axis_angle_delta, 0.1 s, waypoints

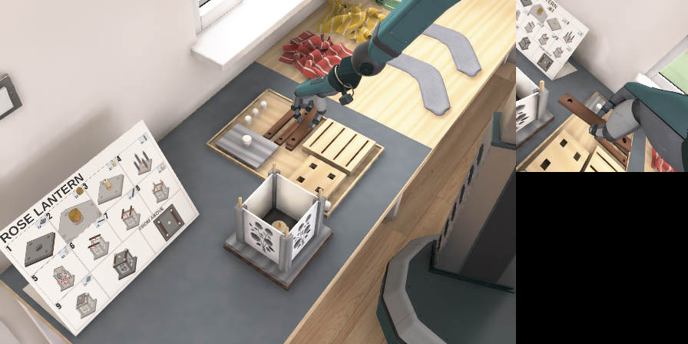R 95 -593 224, 17 -4 -99, -20 -98 0, 9, tips 15 30 125, 15 64 125, 7 44 68. Base. Camera 1048 -413 1197, -60 -19 -77, -30 95 -1

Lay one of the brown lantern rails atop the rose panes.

position: 0.0 0.0 0.1; rotation: 0.47 -0.03 -0.88 0.7; gripper: 0.0; thumb: 0.1 0.4 -0.1; index: 0.1 -0.4 -0.1; middle: 0.0 0.0 0.0
base: 11.3 -0.8 -8.1
